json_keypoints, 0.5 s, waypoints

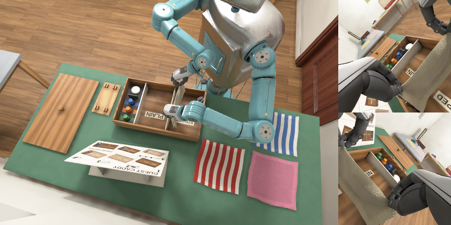R 381 75 201, 2 -1 -100, 87 -50 3, 0, tips 15 44 122, 21 56 124, 5 56 124. L 500 216 200, 1 -2 -100, -65 76 -3, 0, tips 20 -46 122, 21 -60 126, 5 -52 122. Base. Camera 628 518 1063, -13 -35 -93, -89 45 -4
{"right": {"points": [378.8, 76.3, 320.5, 372.7, 79.5, 200.2, 390.1, 69.6, 200.8], "thumb": [15.0, 44.5, 122.1], "index": [21.0, 56.4, 124.5], "middle": [4.6, 56.0, 123.9]}, "left": {"points": [498.1, 218.6, 320.1, 493.3, 223.5, 199.9, 506.2, 208.3, 200.4], "thumb": [19.7, -45.5, 122.3], "index": [20.8, -59.6, 125.6], "middle": [4.8, -51.8, 122.3]}, "base": [0.0, 0.0, 0.000]}

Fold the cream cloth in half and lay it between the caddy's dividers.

{"right": {"points": [395.4, 66.3, 292.9, 390.5, 69.0, 172.6, 408.3, 59.0, 173.4], "thumb": [18.8, 66.2, 110.9], "index": [20.0, 40.2, 117.2], "middle": [5.0, 49.6, 120.6]}, "left": {"points": [513.5, 209.0, 292.8, 509.6, 213.2, 172.6, 522.6, 198.0, 173.3], "thumb": [18.5, -68.0, 110.4], "index": [19.8, -39.6, 117.1], "middle": [4.9, -48.9, 120.7]}, "base": [-0.2, 0.1, 0.000]}
